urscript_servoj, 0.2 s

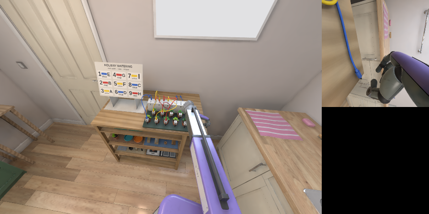R joints -16 83 212 -49 -112 60, 646 33 961, -61 -31 -73, 42 -91 4, 7, tips 17 30 104, 18 66 105, 6 36 86, -9 31 78, -18 32 70. Torso joints 700. Base. Head 18 43. Camera 35 198 1686, 70 23 -68, 31 -95 0
servoj([-0.2825, 1.4459, 0.212, -0.8529, -1.9489, 1.0513])
rq_move(237)
set_thumb([0.017, 0.030, 0.104])
set_index([0.018, 0.066, 0.105])
set_middle([0.006, 0.036, 0.086])
set_ring([-0.009, 0.031, 0.078])
set_little([-0.018, 0.032, 0.070])
set_torso([0.700])
set_base([0.000, 0.000, 0.0000])
set_head([0.3201, 0.7437])

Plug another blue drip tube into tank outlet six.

servoj([-0.2814, 1.4345, 0.212, -0.8496, -1.9407, 1.0598])
rq_move(235)
set_middle([0.006, 0.036, 0.087])
set_ring([-0.009, 0.031, 0.077])
set_base([0.000, 0.000, -0.0001])
